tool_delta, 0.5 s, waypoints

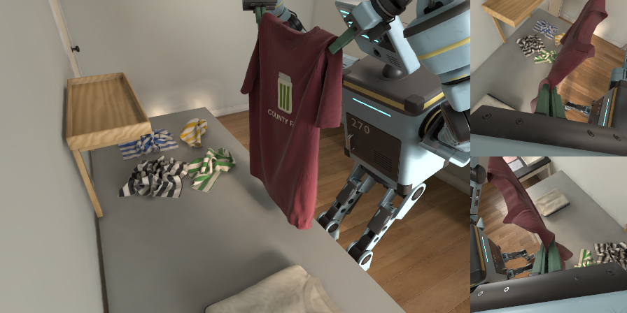R 90 161 1015, 8 75 -66, -99 1 -12, 3. L 243 157 704, -46 74 49, 73 -1 69, 2. Base. Camera 1611, 0 56 83, 100 0 0

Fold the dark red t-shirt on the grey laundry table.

R500500499500500500498 L501501500500500500498 B501500500
